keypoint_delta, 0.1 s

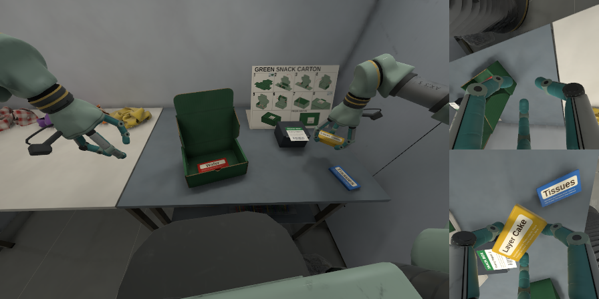R 398 387 423, 0 100 1, -62 1 -79, 67, tips 0 -46 146, 34 20 146, -34 20 146. L -300 302 293, 24 97 10, -94 25 -21, 44, tips 0 29 146, 27 -15 147, -26 -15 146. Base. Head -8 46. Camera 1304, 0 72 69, 100 0 0

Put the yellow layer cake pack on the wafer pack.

R420492462474501495527499499t500512498i498492499m502492499 L500500500t500500500i500500500m500499500 B500500500
